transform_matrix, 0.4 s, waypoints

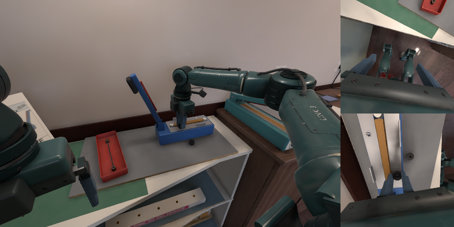R 538 -338 95, 1 0 -100, -100 5 -1, 22. L 296 60 202, 0 0 -100, 0 -100 0, 110. Base. Camera 108 -44 451, 75 -42 -51, -49 -87 0
right matrix: -0.046 -0.999 0.005 0.538 -0.999 0.046 0.000 -0.338 0.000 -0.005 -1.000 0.095; gripper: 0.022
left matrix: 1.000 0.000 0.000 0.296 0.000 -1.000 0.000 0.060 0.000 0.000 -1.000 0.202; gripper: 0.110
base: 0.000 0.000 0.000

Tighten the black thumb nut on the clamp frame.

right matrix: -0.045 -0.999 0.005 0.538 -0.999 0.045 0.000 -0.338 0.000 -0.005 -1.000 0.095; gripper: 0.037
